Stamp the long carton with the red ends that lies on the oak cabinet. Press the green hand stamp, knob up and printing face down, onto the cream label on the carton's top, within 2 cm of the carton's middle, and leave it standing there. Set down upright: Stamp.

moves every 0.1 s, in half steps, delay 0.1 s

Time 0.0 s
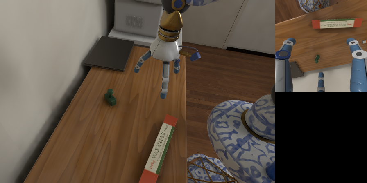C544 R527602372500600500418499443142t500418647i571541647m429541647e605517369

hold
R490500507500502500500t500506500i495497500m505497500
R475500518500504500500t500512500i490494500m510494500
R458504531500508500500i490494500m510494500
R443506542500512500500t500509499i491495499m509495499
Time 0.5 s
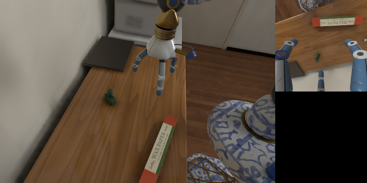C544 R523602375500600500417500445131t500427647i564537647m436537647e603518371

R432510547500514500500t500506500i491495500m509495500
R425514551501514502500t500506500i490495500m510495500
R423520555501514502500t500506500i490494500m510494500
R423526555501516502500t500507500i492495500m508495500
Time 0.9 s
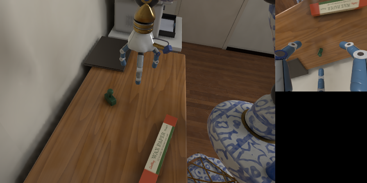C544 R508605385500600499411500454109t500435647i553531647m447531647e589526378

R425534551501516502500t500507500i496498500m504498500
R429542549503516501500t500508500i498499500m502499500
R436554545501514502500t500500501i495497500m505497500
R442566540502514504500t500510500i480488497m520488497
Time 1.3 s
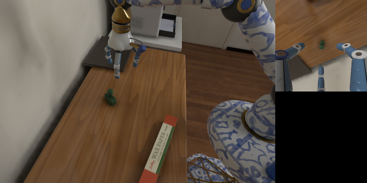C544 R491613397501600499406501465094t500444647i547527647m453527647e573541383

R455570531502514504500t500501500i500499500m500499500
R470572520501514502500t500508499i495497500m505497500
R482564512501512502500t500499500i510506501m490506501
R491550505501508502500t500499500
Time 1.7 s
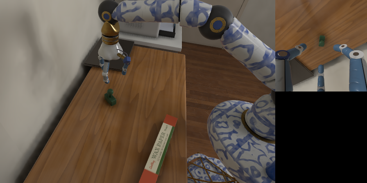C544 R483629403501600499403501475079t500449647i540523647m460523647e562557386

R498530501
hold
R500500500
hold
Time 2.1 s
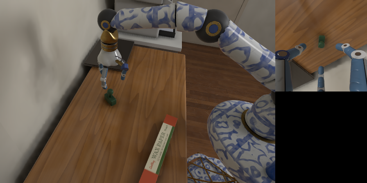C544 R482634403500600500403500477089t500447647i545526647m455526647e561560386

hold
R500510500t500506500i495497500m505497500
R500526500t500511500i490494500m510494500
R500542500t500512500i490494500m510494500
R499550498t500512500i490494500m510494500
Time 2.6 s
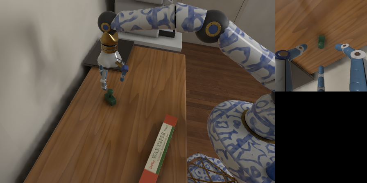C544 R482638403500600500403500477076t500454647i540523647m460523647e560562387

R499554498t500512500i489494500m511494500
R500554500t500503499i497498499m503498499
R500550500t500507498i491495498m509495498
R500542500t500504500i497498500m503498500
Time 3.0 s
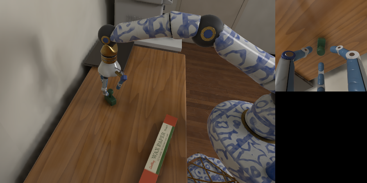C544 R482649403500600500403500477054t500465647i531518647m469518647e559565387

R500534500i496498500m504498500
R502524499t500503501i497499501m503499501
R500512500t500505500i496498500m504498500
R500504500t500505500
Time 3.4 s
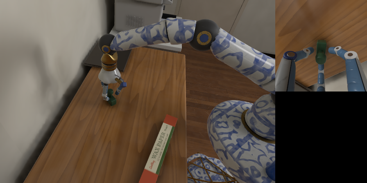C544 R482657403500600500403500477046t500469647i527515646m473515646e558569388

Rt500505500i496498500m504497500
Rt500505500i496498500m504498500
Rt500505500i496498500m504498500
Rt500505500i496498500m504498500
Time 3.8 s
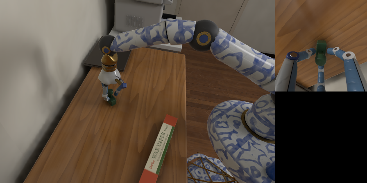C544 R482657403500600500403500477033t500476647i522513646m478513646e558569388

Rt500505500i496498500m504498500
Rt500505500i496498500m504498500
Rt500505500i496497500m504498500
Rt500505500i496497500m504497500
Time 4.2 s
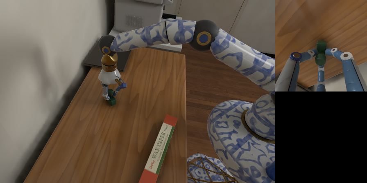C544 R482657403500600500403500477023t500482647i518511646m482510646e558569388

Rt500505500i496497500m504497500
Rt500505500i496498500m504497500
Rt500505500i496498500m504498500
Rt500500499i499500500m504498500
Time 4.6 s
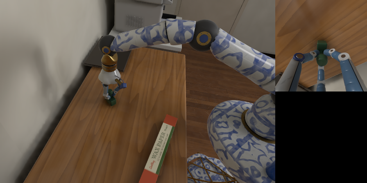C544 R482657403500600500403500477014t500487647i514508647m486508647e558569388

Rt500499499m504498500
Rt500504498i496497498m503498498
Rt500509497i491494496m507496496
Rt500511496i489493494m509495494
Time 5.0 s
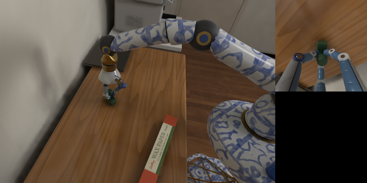C544 R482657403500600500403500477012t500487647i514508647m489506647e558569388

hold
hold
Rt500508496
hold
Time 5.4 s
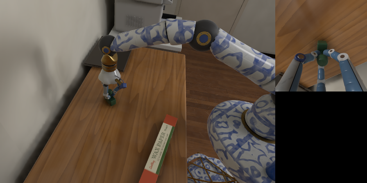C544 R482657403500600500403500477009t500489646i513508647m489506646e558569388

hold
R502484499
R504468495
R511458487500494500500
R515454481500486500500
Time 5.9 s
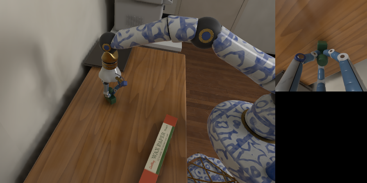C544 R483652401500600500403500475009t500489646i513508647m489506646e559564387

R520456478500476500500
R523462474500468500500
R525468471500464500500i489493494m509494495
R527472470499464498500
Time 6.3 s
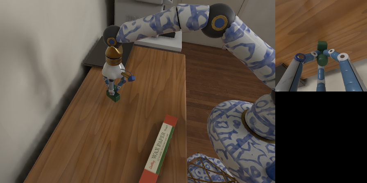C544 R488643396499600500411499454009t500489646i513508647m489506646e565553386

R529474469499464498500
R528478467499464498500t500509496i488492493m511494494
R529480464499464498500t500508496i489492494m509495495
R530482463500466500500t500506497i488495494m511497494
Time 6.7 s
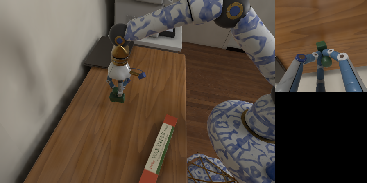C544 R493639389500600500425500434000t500494644i508504644m492503645e569547385

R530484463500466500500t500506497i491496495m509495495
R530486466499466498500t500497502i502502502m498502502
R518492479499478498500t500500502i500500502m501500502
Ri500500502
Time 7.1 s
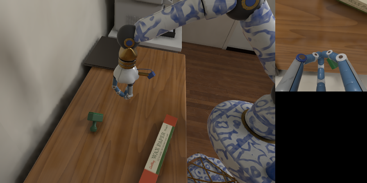C544 R500636382499600500444500417001t500494645i508505645m491504645e574540384

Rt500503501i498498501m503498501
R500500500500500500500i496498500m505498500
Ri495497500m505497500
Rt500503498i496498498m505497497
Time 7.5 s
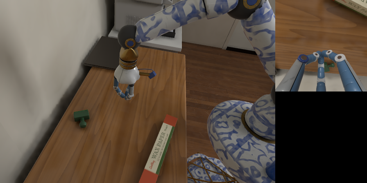C544 R500636381499600500445500416000t500494648i508505648m492504648e575539384

Rt500506497i494496496m507496495
R490498494501502502500t500502498i498499497m503498496
R475494486503502505500t500487501i510506500m490506500
R456492476503504510500t500475501i522513500m478513500
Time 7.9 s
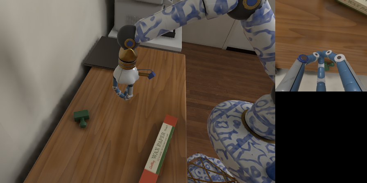C544 R498635380498600501445500417000t500494647i507505647m493504647e574540383

R439492467502506512500t500472500i525514500m475514500
R427494460503506514500t500478499
R420500456505508518500
R416510457503508519500
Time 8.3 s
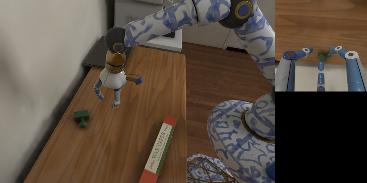C544 R484634373489599503441496419055t500465647i531518647m469517647e569544378

R416522461503508519500
R425536470503506519500
R439546478500506518500
R458548489500506516500
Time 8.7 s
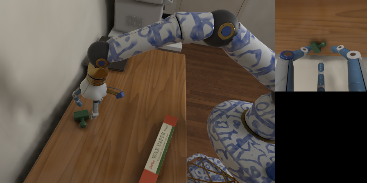C544 R466640365477597506438490422060t500462647i533519646m467519647e559555371

R474544498500504513500
R487528500
hold
R500502500
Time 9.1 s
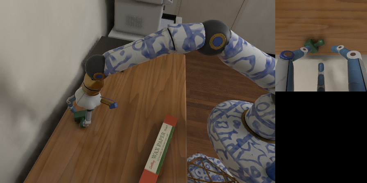C544 R461648364471595507437486424060t500462647i533519646m467519647e556561369

hold
Rt500501500m501500500
R503510501t500506500i496498500m505498500
R504526498501502502500
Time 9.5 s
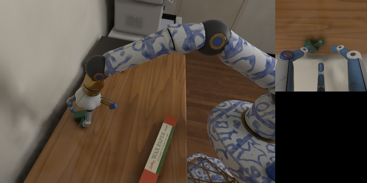C544 R461648364471595507437486424060t500462647i533519646m467519647e556561369

R501542497501504502500t500506500i496498500m505497500
R498554496500506500500t500505500i496498500m504497500
R494552501i496498500m504497500
R492546502501502502500t500503500i496498500
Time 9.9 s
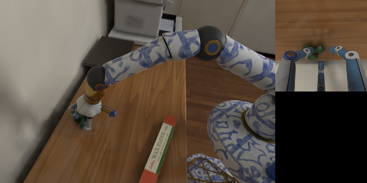C544 R461660364471595508434486426046t500470647i528516646m473515647e553567368

R492534502t500506500i496497500m505498500
R494522501i496497500m505498500
R496512502t500506500i496497500m505498500
R498504501t500506500i496498500m504497500
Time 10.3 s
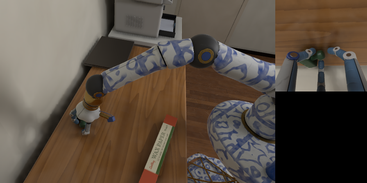C544 R459665364470595508434486426036t500475647i524514646m478513647e552571367

Rt500505500i496498500m504497500
Rt500505500i496498500m504497500
Rt500506500i496498500m505497500
Rt500501500i496498500m501500500
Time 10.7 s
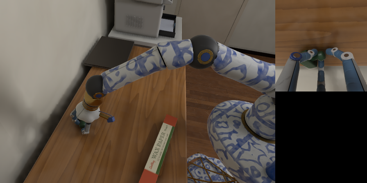C544 R459665364470595508434486426026t500481647i520511646m482511647e552571367

Ri496498500m500500499
Rt500499499i496498500
Ri496497500
Rt500504498i498498498m504497498
Rt500509497i494496496m510494496
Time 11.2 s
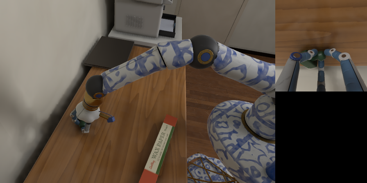C544 R459665364470595508434486426024t500480647i515509647m481511647e552571367

Rt500512495i490494494m514492494
Rt500509497i492496496m511494496
R502490499i491495496
R504476498
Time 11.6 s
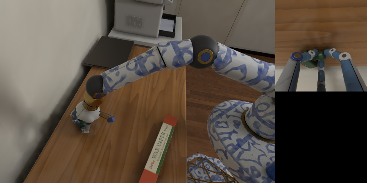C544 R459665364470595508434486426021t500483646i515509646m483511647e552571367

R510460497496500497500m510493495
R519450497492498493500
R528450494483496489500
R536452490474494485500t500510496i490495495m512492494
